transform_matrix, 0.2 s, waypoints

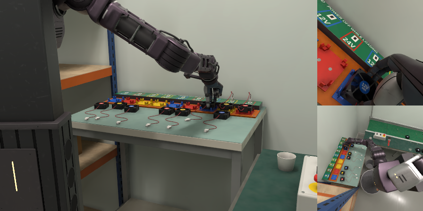R 393 -555 31, 2 -1 -100, 93 -37 2, 43, tips 12 8 104, 19 63 105, 5 63 104, -9 36 47, -19 35 43. Base. Camera -962 -442 379, 97 7 -25, 6 -100 -3
matrix: 0.372 0.928 0.016 0.393 0.928 -0.372 -0.009 -0.555 -0.002 0.018 -1.000 0.031; gripper: 0.043; thumb: 0.012 0.008 0.104; index: 0.019 0.063 0.105; middle: 0.005 0.063 0.104; ring: -0.009 0.036 0.047; little: -0.019 0.035 0.043
base: 0.000 0.000 0.000

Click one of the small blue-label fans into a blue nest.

matrix: 0.372 0.928 0.004 0.389 0.928 -0.372 -0.002 -0.555 0.000 0.005 -1.000 0.015; gripper: 0.028; thumb: 0.018 0.060 0.083; index: 0.017 0.037 0.096; middle: 0.004 0.039 0.095; ring: -0.009 0.037 0.047; little: -0.019 0.035 0.042
